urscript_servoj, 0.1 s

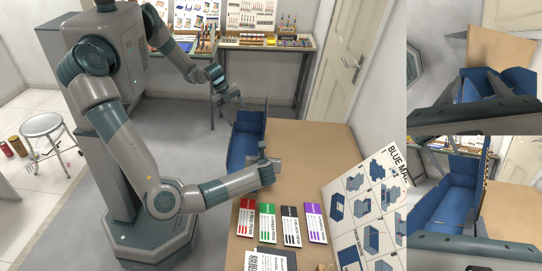R joints 37 29 -51 81 -79 57 -72, 610 -25 824, 2 86 -50, 100 -2 0, 2. L joints 18 34 -41 135 -160 97 -22, 500 168 861, 49 -12 -86, 85 25 45, 80. Torso joints 772. Base. Camera 540 -838 1590, -16 75 -64, 98 18 -4
servoj([0.6445, 0.5126, -0.8877, 1.4095, -1.3854, 0.9977, -1.2483]) # right
rq_move(250) # right
servoj([0.3142, 0.5880, -0.7131, 2.3555, -2.7851, 1.6935, -0.3806]) # left
rq_move(96) # left
set_torso([0.772])
set_base([0.000, 0.000, 0.0000])

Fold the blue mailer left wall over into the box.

servoj([0.6472, 0.5069, -0.8885, 1.3985, -1.3755, 1.0125, -1.2643]) # right
rq_move(254) # right
servoj([0.4078, 0.5365, -0.8315, 2.3222, -2.8352, 1.7974, -0.3458]) # left
